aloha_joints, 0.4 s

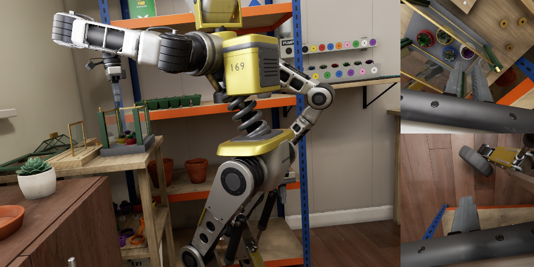R joints -58 10 4 100 -158 48 -150, -24 -270 528, -8 11 -99, 64 77 3, 0. L joints 112 32 -102 91 -72 90 -60, 467 131 1025, 0 0 -100, 89 -45 0, 16. Torso joints 380. Base. Camera -469 763 1033, 63 -76 -17, -77 -62 -10
[1.953, 0.560, -1.773, 1.597, -1.252, 1.567, -1.039, 0.15, -1.005, 0.180, 0.077, 1.737, -2.758, 0.843, -2.622, 0.00, 0.380, 0.000, 0.000, 0.000]

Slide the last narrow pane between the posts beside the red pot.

[1.974, 0.697, -1.806, 1.656, -1.266, 1.576, -0.818, 0.15, -1.003, 0.180, 0.077, 1.734, -2.758, 0.842, -2.622, 0.00, 0.380, 0.000, 0.000, 0.000]
